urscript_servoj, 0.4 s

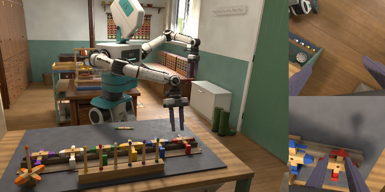R joints 90 22 -105 60 77 -73 80, 663 -231 102, 28 -21 -94, 60 80 0, 40. L joints -30 122 28 95 117 -82 19, 440 419 258, 0 0 -100, 0 100 0, 128. Torso joints 368. Base. Camera 1126 -1214 630, -55 78 -31, 81 58 3
servoj([1.5729, 0.3816, -1.8291, 1.0494, 1.3398, -1.2660, 1.3878]) # right
rq_move(175) # right
servoj([-0.5289, 2.1296, 0.4849, 1.6608, 2.0391, -1.4240, 0.3327]) # left
rq_move(0) # left
set_torso([0.368])
set_base([0.000, 0.000, 0.0000])

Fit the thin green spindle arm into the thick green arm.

servoj([1.6475, 0.7480, -1.8748, 1.6227, 1.3549, -1.2078, 1.2041]) # right
set_base([0.000, 0.000, 0.0001])
